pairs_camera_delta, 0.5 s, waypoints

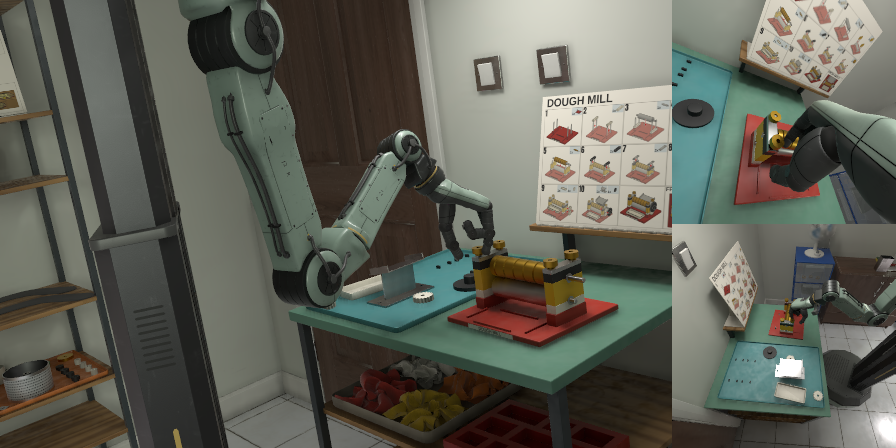R 278 53 1502, 16 97 20, 98 -18 10, 21, tips 20 30 148, 19 88 151, 8 52 89, -13 48 80. Base. Camera 1300, -16 -97 -20

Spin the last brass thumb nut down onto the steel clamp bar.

position x=-16 y=-3 z=+29 rotation rx=-1.1 ry=-4.2 rz=-1.0 grip=-4 thumb thumb_x=-1 thumb_y=+1 thumb_z=+0 index index_x=+1 index_y=-8 index_z=-1 middle middle_x=+0 middle_y=+0 middle_z=+0 ring ring_x=+0 ring_y=+0 ring_z=+0
